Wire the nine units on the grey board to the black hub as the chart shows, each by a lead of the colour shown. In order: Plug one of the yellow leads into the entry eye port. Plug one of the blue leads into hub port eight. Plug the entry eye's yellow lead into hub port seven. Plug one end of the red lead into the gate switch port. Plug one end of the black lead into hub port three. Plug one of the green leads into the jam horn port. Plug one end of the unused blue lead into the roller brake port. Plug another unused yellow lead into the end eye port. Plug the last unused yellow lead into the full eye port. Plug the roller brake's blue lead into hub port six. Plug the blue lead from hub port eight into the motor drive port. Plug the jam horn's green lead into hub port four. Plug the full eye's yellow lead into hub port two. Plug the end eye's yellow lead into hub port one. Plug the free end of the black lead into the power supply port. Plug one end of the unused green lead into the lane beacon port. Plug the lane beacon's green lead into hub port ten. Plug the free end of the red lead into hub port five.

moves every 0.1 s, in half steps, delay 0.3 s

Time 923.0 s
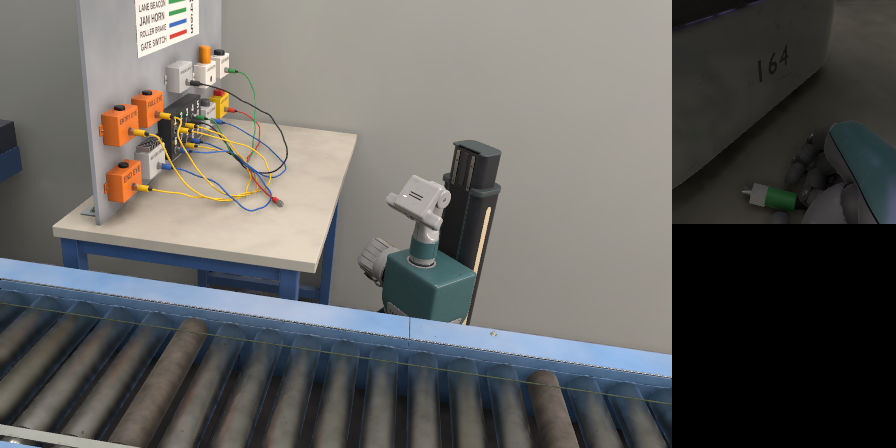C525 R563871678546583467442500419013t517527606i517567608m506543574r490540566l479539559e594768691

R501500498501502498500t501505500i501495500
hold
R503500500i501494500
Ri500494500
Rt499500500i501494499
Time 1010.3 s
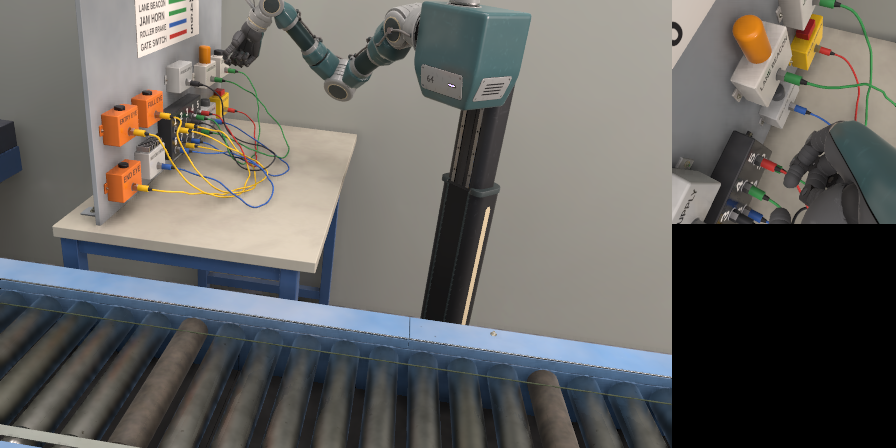C525 R428584677442571459499549587009t517530606i518564608m507544574r490540566l478539559e514589704

R457544487506506495500e470418507
R480524497e487466500
R494508501
hold
hold
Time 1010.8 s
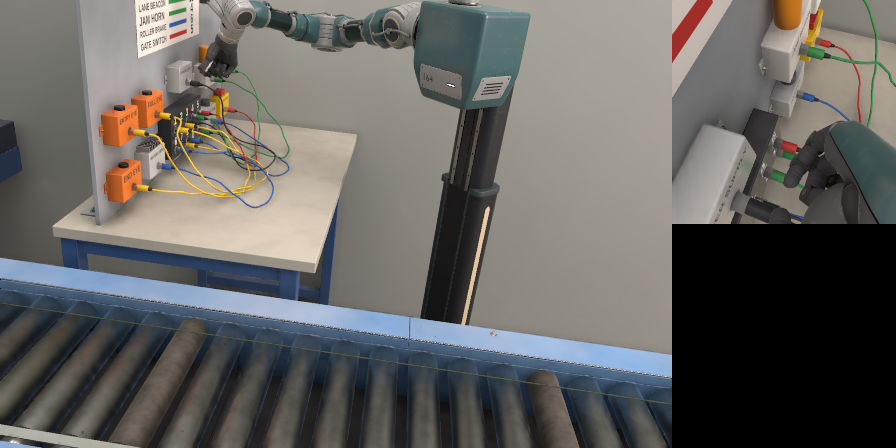C525 R416594669446579471511540591009t517530606i518564608m507544574r490540566l478539559e503562709

R494506491t500499500i500501500
R485514483
R482518484e480470493
R487522487t500499500e487502490
R492518491e491520488
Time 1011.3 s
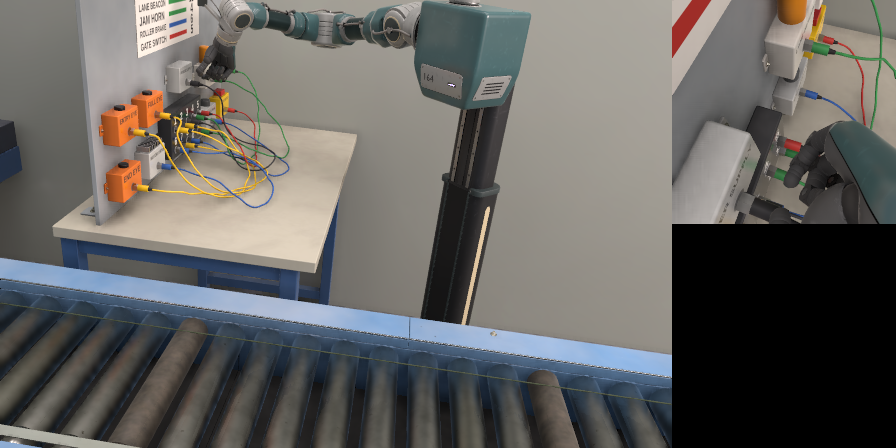C525 R414596668446579471510541591010t517530606i518565608m507544574r490540566l478539559e501558709

R496510495e495510494
Re498502499
hold
hold
hold
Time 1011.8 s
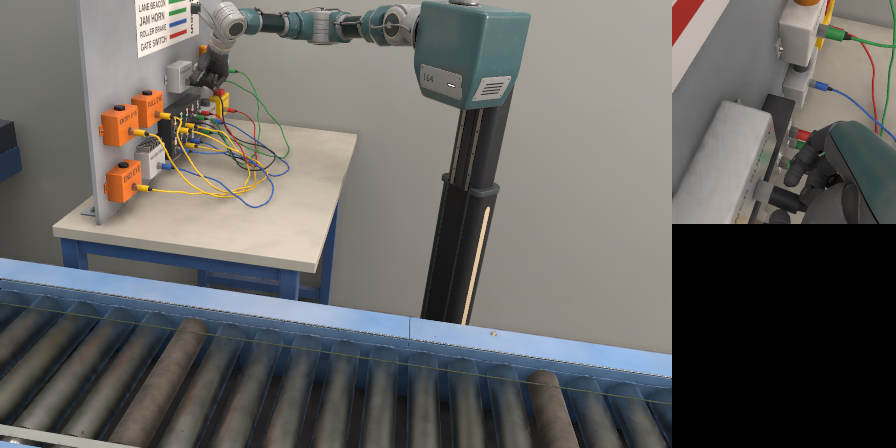C525 R411600666446579471511541591011t517529606i518565608m507544574r490540566l478539559e499559707

R503500500t500503500i500497500
Rt500505500i500495500
R503500500
Ri501495500
Rt500497500i501495500
Rt500497500i500499500
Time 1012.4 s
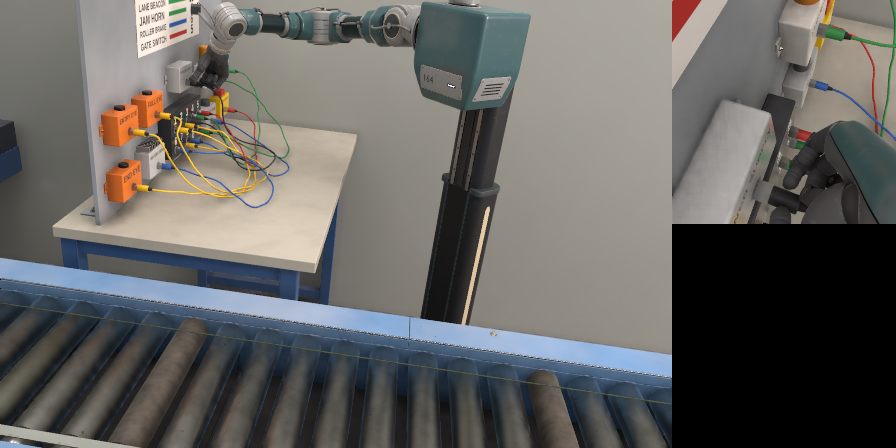C525 R411600666446579471510541591005t517533606i518561608m507544574r490540566l478539559e499559707

Rt501510494i502490493m500500498r500500498l500501499
Rt503523487i504480485m500500497r500500497l501500497
Rt504529480i506475478m500500497l501501497
Ri506475479m500500497r500500497
R503498500t504529479i506473478m500500497r500500497l501500498
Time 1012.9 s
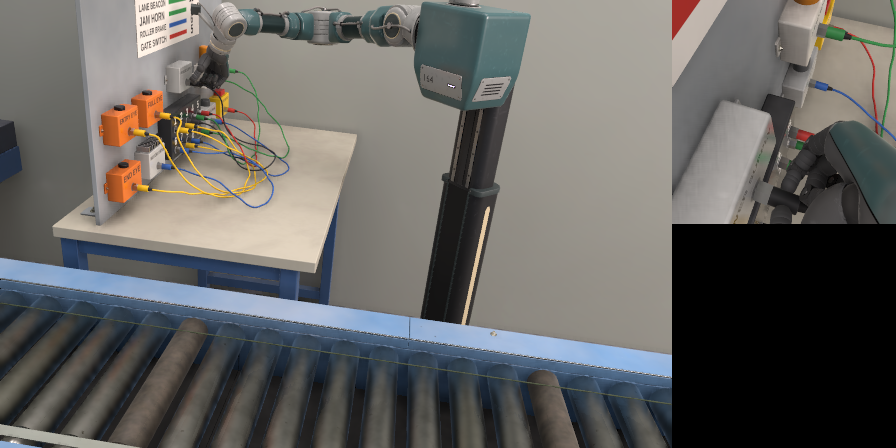C525 R411600666446579471511541591002t518534605i519558607m507544572r490540564l479539558e499559707

Rm500500497l500500498
Ri507472477m500500497r500500497l500500498
R502498501i507471476m500500497l500500498
R500498500m500500497r500501497l500501498
R499498502
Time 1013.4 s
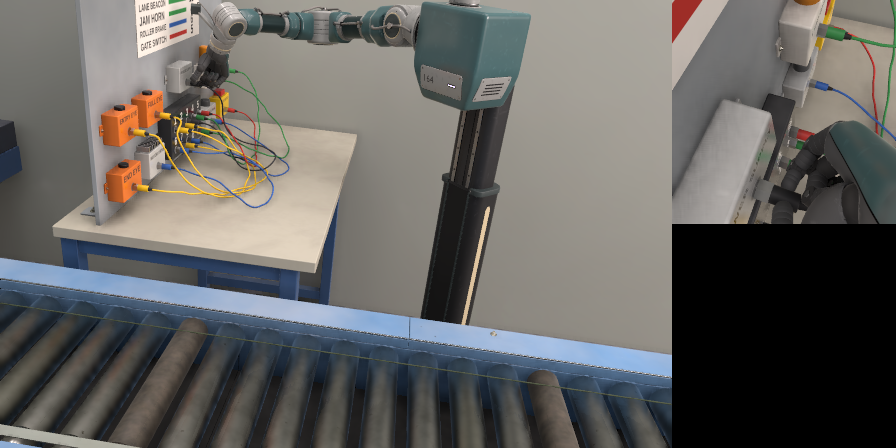C525 R411600666446579471510541591001t517536606i518559608m507544568r490540560l479540555e499559707

R496498502m500500497r500501498l500501498
R493498500
R492498497
R491498498i507471475m500501499r499501499l500501499
R492498501
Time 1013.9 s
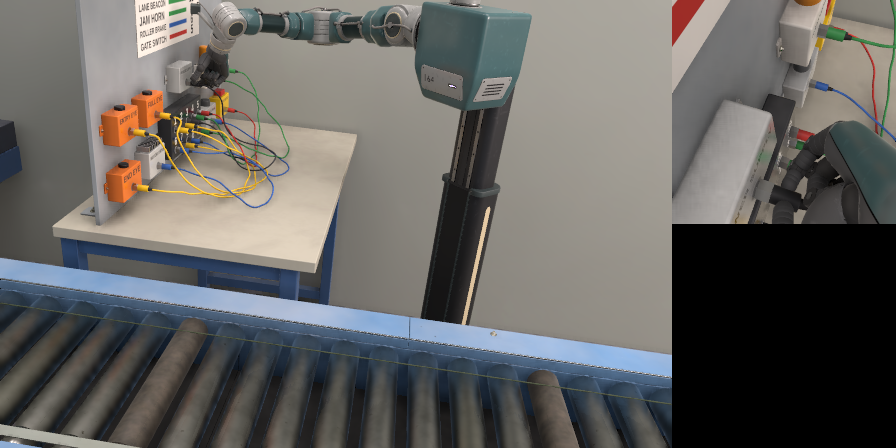C525 R411600666447579471510541591001t517536606i518560608m507544563r490541557l478541552e499560706

hold
R493498500t506526480r500502499
hold
hold
R492496501
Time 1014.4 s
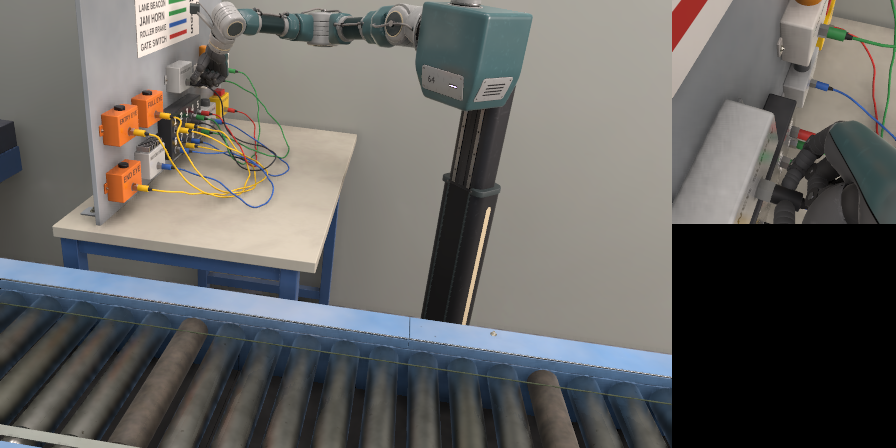C525 R411600666447579471511541591001t516537605i518560608m507545562r490542556l478542551e498560706

hold
R490494500
R491494498
hold
hold
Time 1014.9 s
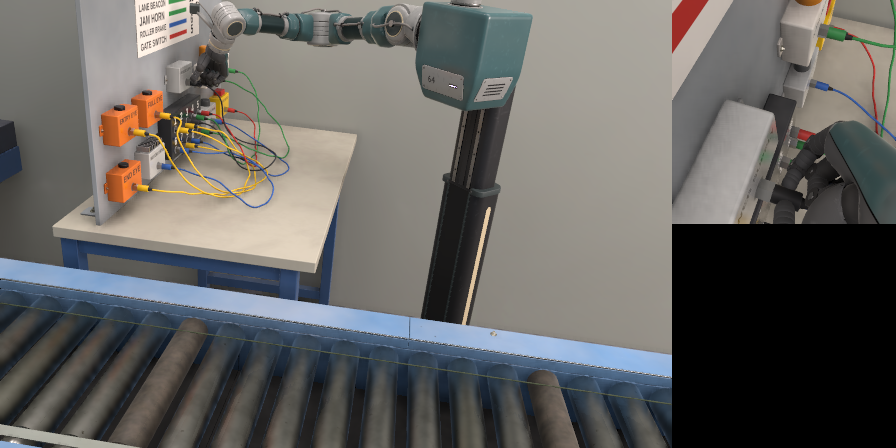C525 R411600666447579471511541591001t516537605i518560608m507545562r490543556l478542551e498560706

hold
R497498500t503514491i504482489
R502498501t500499500i500499500
R502500501i500501500
R503498500t500499500i500502500
Rt500499500i500502500
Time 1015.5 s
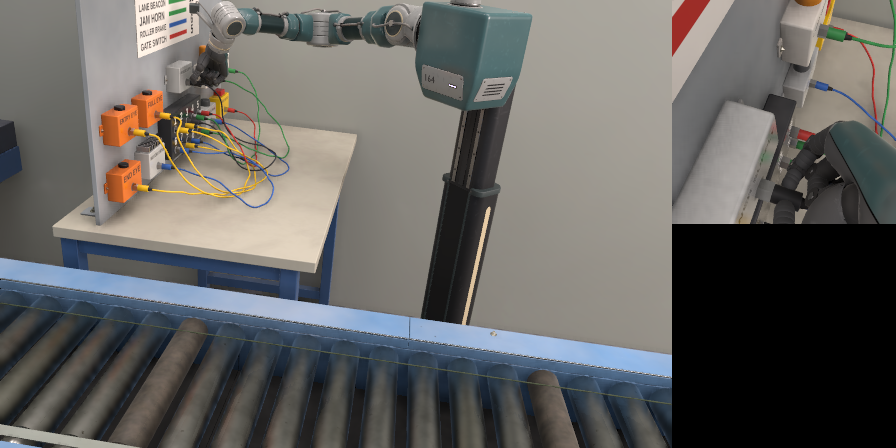C525 R411600666446579471511541591001t517536605i518559608m507545562r490543556l478542551e499560706

R507496500t500498500i500503500
R513490503t500496500i499504500
R519484505t500496500e510486510
R522472507i499501500m500499502r500499502l500499501e514500511
R524468511t501499501i500499500m500499507r500498504l500498504
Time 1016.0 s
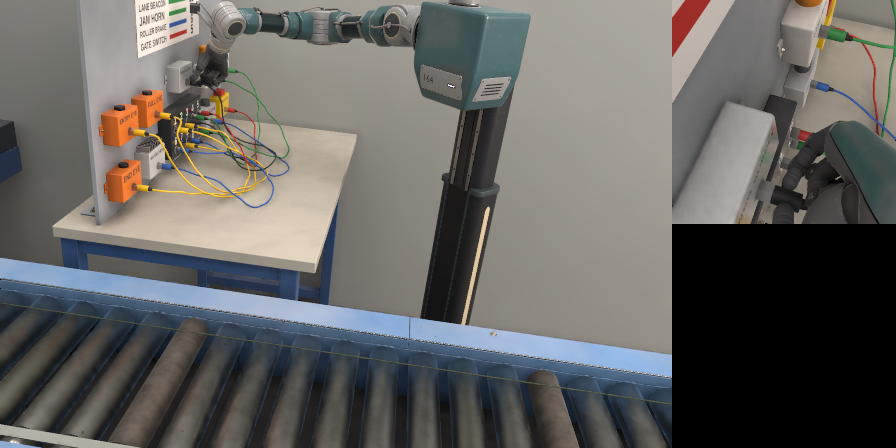C525 R411599666446579471511541591006t516533606i518563608m507545562r490543556l478542551e499558707

R520478507m500499509r500496505l501497504
Ri500499499m500499507r500499506l501499505
Rm499500505r500500504
R501496498r500501503l500500502
Rr500500502l500500502
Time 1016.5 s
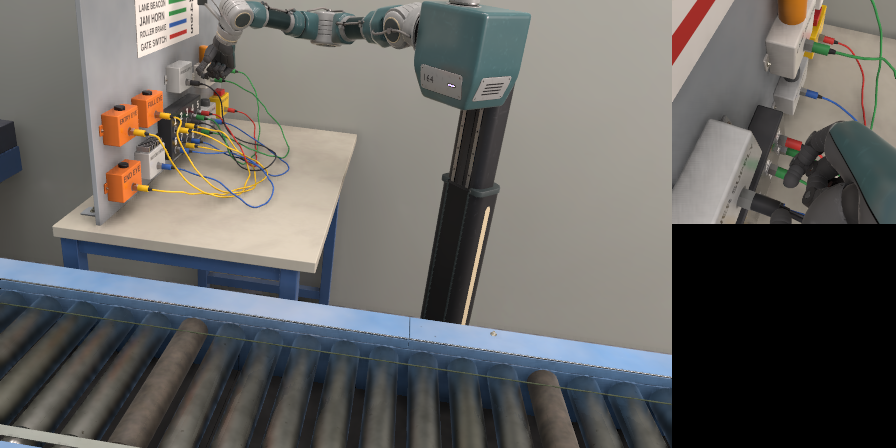C525 R416594668446579470510541591009t517530606i517564608m507544570r490540560l478539554e502561709

R503498500m500500501r500500502
R509490502t500494500i500506500r500500502l501500502
R521474506t499488501i499511500
R537452511502496504500t498484504i498515503r500499501
R555434514504490508500t498489503
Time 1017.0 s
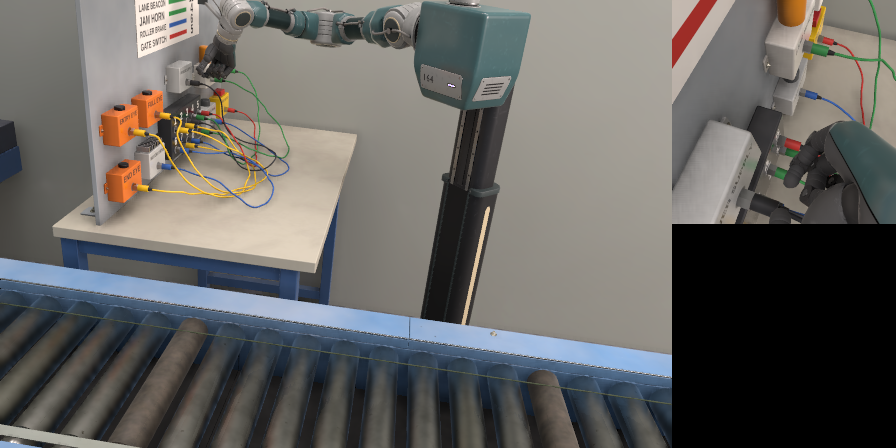C525 R415594668446579471510541591009t517530606i518565608m506543573r490541565l478539558e502561709

R569424512506488509500
R578426504507490508500e528524509
R580438498504494505500e530494520
R579454495e535472529
R578466497e542456537
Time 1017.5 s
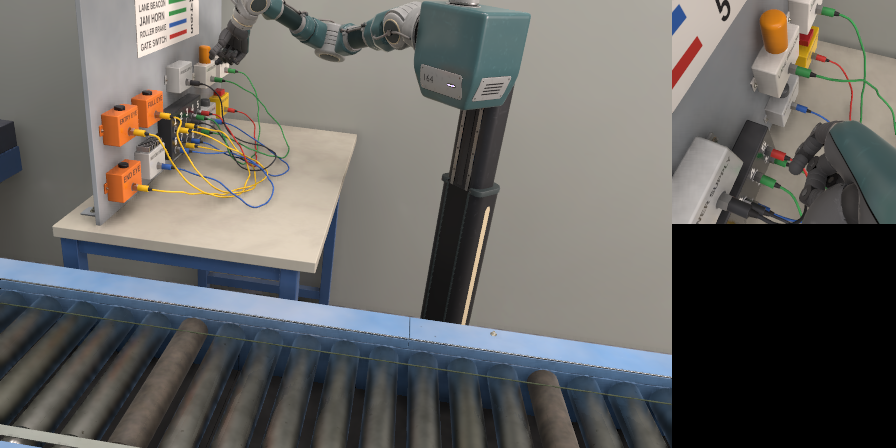C525 R427579671444577469502539592033t515514610i516580611m506543574r490540566l479539559e509571710

R577472498501500498500e546446538
R575476497500502497500e546444532
R575476497498504496500e547444528
R567484498496506495500e543456523
R541492499e527480513
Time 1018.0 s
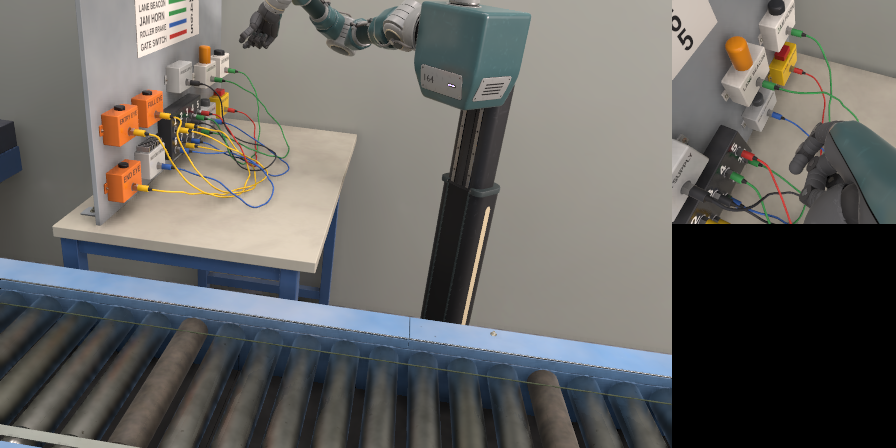C525 R447569671444577469501538593033t515514610i516580611m506543574r490540566l479539559e520560719

Re511494506
hold
hold
hold
hold
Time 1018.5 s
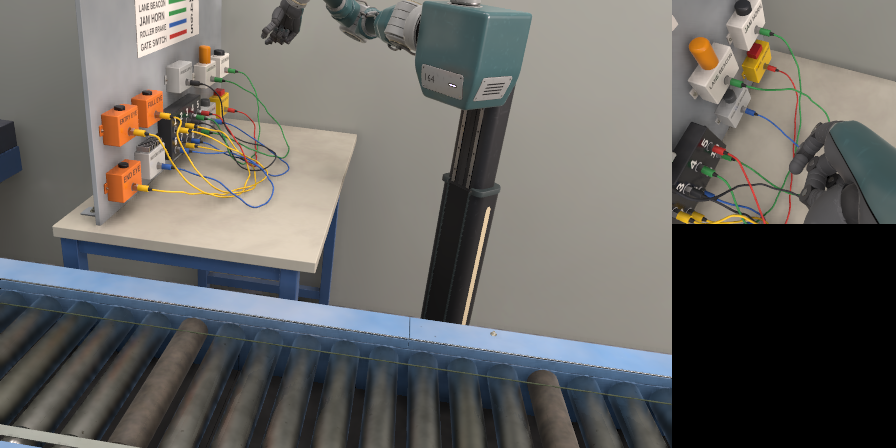C525 R458567671445577470504539592033t515514610i516580611m506543574r490540566l479539559e525555722

hold
hold
hold
R502498497
hold
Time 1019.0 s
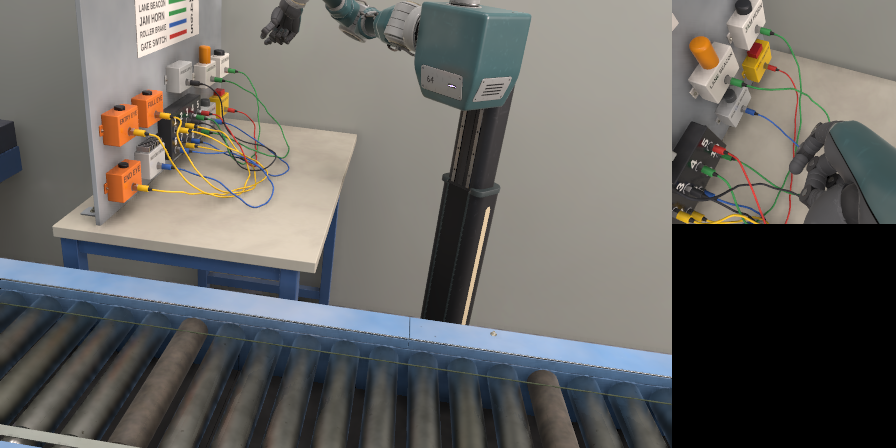C525 R458567671445578469504539592033t515514610i516580611m506543574r490540566l479539559e525555722

hold
hold
hold
hold
hold
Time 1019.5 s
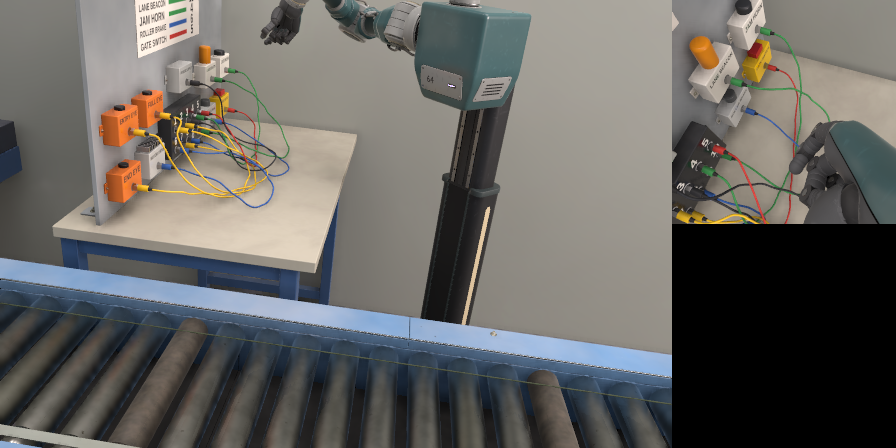C525 R458567671445578469504539592033t515514610i516580611m506543574r490540566l479539559e525555722

done
